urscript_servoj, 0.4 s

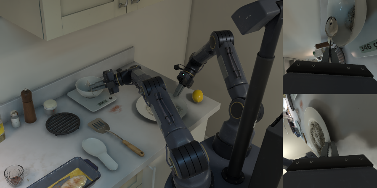R joints 17 49 -25 77 40 82 125, 487 -304 27, -3 75 -66, 4 -66 -75, 9. L joints -30 85 -6 34 94 -78 4, 738 53 118, 61 72 -33, -36 -11 -92, 7. Torso joints 573. Camera -364 960 1054, 54 -63 -56, -74 -68 4
servoj([0.2937, 0.8542, -0.4341, 1.3418, 0.7009, 1.4257, 2.1890]) # right
rq_move(235) # right
servoj([-0.5152, 1.4894, -0.1128, 0.5884, 1.6472, -1.3573, 0.0729]) # left
rq_move(238) # left
set_torso([0.573])

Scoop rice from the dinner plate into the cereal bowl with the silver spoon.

servoj([0.2856, 0.8419, -0.4387, 1.3583, 0.7000, 1.4098, 2.1934]) # right
rq_move(186) # right
servoj([-0.5128, 1.4416, -0.0890, 0.6264, 1.6710, -1.3639, 0.0778]) # left
rq_move(254) # left
